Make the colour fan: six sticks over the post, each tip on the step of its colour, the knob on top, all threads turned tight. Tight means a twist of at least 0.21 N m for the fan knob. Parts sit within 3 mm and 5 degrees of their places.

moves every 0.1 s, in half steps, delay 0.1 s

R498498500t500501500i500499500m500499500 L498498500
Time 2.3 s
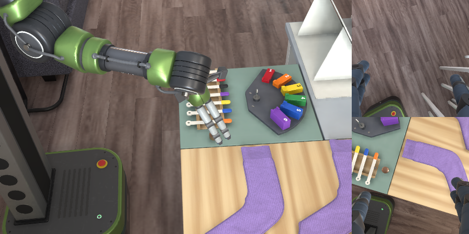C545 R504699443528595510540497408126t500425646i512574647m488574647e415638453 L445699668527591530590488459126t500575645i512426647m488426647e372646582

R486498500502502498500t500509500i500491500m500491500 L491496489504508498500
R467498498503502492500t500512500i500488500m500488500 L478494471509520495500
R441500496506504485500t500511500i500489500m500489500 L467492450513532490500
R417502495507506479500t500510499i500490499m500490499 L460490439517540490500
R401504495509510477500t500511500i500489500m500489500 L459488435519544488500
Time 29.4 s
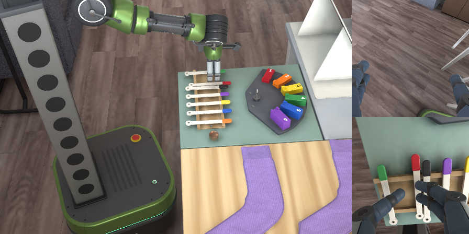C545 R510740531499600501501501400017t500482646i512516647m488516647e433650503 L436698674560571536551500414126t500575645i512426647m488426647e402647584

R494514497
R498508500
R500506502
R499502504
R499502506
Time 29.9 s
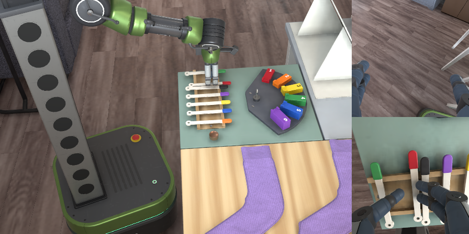C545 R509743531500600500501500400018t500481645i512517647m488517647e432650503 L436698674560571536551500414126t500575645i512426647m488426647e402647584

R498500510
R498500516
R497500518
R499500520
R499500518
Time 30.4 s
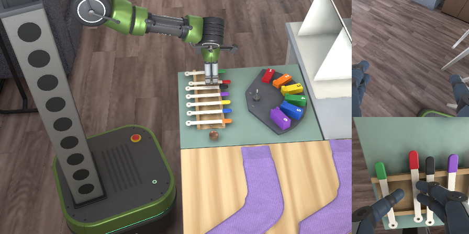C545 R509743533500600500501500400019t500481645i512517647m488517647e433650503 L436698674560571536551500414126t500575645i512426647m488426647e402647584

R498498516i500501500
R497496508m500501500
R496492499
R487488494496500499500
R480488489492500499500
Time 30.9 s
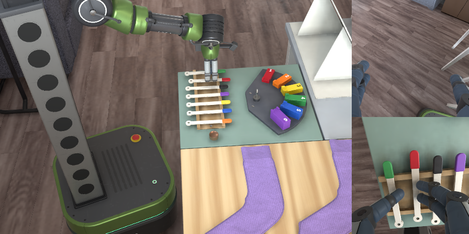C545 R509743535500600500501500400019t500481645i512518647m488518647e433650503 L436698674560571536551500414126t500575645i512426647m488426647e402647584

R476490488
R475494490i500499500
Rm500499500
hold
R494500499
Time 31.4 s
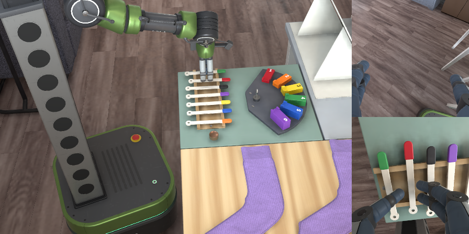C545 R505741534500600496501496400019t500481645i512518647m488518647e428649502 L436698674560571536551500414126t500575645i512426647m488426647e402647584

hold
R498500500
hold
R498504498
R496512497500502500500
R497520495500504500500
